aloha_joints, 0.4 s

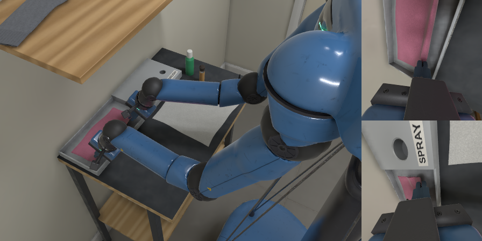R joints -20 24 65 -11 -61 114, 659 -49 811, 50 -1 -87, -87 2 -50, 3. L joints -7 20 71 -3 -61 -84, 663 153 811, 50 -1 -87, -87 2 -50, 2. Torso joints 703. Base. Camera 65 608 1794, 33 -56 -76, -88 -48 -2
[-0.125, 0.346, 1.235, -0.054, -1.064, -1.460, 0.03, -0.344, 0.417, 1.129, -0.200, -1.061, 1.991, 0.03, 0.703, 0.000, 0.000, 0.000]

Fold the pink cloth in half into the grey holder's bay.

[-0.124, 0.348, 1.234, -0.056, -1.072, -1.460, 0.22, -0.344, 0.414, 1.130, -0.200, -1.060, 1.992, 0.20, 0.703, 0.000, 0.000, 0.000]
